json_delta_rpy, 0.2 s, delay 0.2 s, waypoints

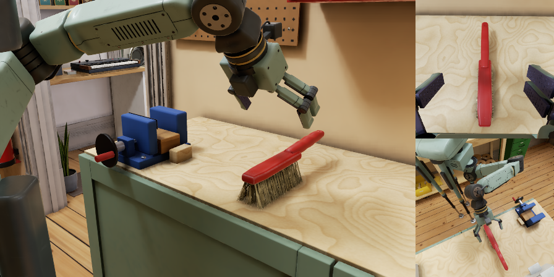R 542 -430 153, 47 -46 -75, -70 -71 0, 120. Camera -105 -267 325, 95 -6 -32, -6 -100 -1

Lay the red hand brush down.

{"done": true}
